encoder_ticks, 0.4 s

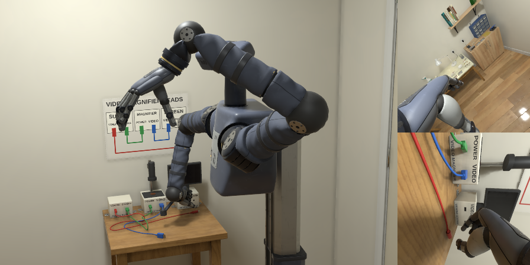R joints 57 73 -132 87 39 -80 112, 137 -665 45, -72 -33 -61, 33 -94 12, 10, tips 15 29 124, 15 65 125, 7 43 74, -10 40 66, -21 39 60. L joints 35 120 9 109 121 -86 20, 337 402 658, 0 0 -100, -100 0 0, 96, tips 15 12 123, 21 -106 124, 4 -106 125, -13 -107 122, -28 -104 102. Torso joints 833. Base. Camera 348 1544 880, -11 -97 -21, -99 12 -3
2697,2881,542,3041,2497,1137,3326,10,15,29,124,15,65,125,7,43,74,-10,40,66,-21,39,60,2446,3417,2147,3283,3421,1069,2280,96,15,12,123,21,-106,124,4,-106,125,-13,-107,122,-28,-104,102,833,0,0,2048

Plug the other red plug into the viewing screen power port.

2597,2844,606,2985,2477,1164,3340,10,15,29,124,15,65,125,7,43,74,-10,40,66,-21,39,60,2445,3418,2149,3281,3422,1069,2279,96,15,12,123,21,-106,124,4,-106,125,-13,-107,122,-28,-104,102,833,0,0,2048
